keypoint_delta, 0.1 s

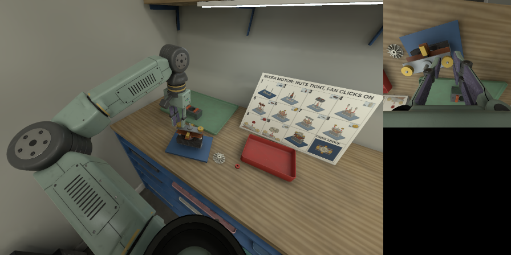R -52 347 422, 0 100 0, -85 0 52, 26. Base. Head 3 42. Camera 1349, 0 67 74, 100 0 0

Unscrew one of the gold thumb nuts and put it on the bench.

R499500500496500519508500481 B500500500
